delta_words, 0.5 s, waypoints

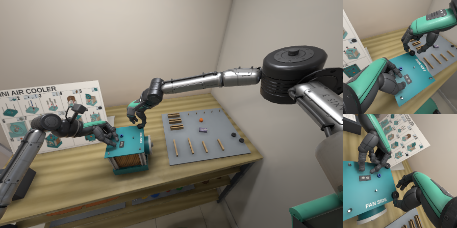R -142 431 417, 0 100 1, -84 0 54, 32, tips 15 23 124, 24 70 125, 6 70 125, -10 41 65, -22 39 59. L -226 450 329, 60 77 -22, -4 -25 -97, 5, tips 15 -32 124, 16 -60 124, 6 -44 74, -10 -40 66, -22 -39 59. Base. Head -14 41. Camera 616, 0 67 74, 100 0 0

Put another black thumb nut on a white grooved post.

R right 17 away 10 cw 5 open 4t500498500i500502500m500503500r500499501l500500500 L down 17 near 2 tipnear 2 tipleft 1 open 16t500500500i493469502m499500500r500500499l501500500 B500500500 E500500
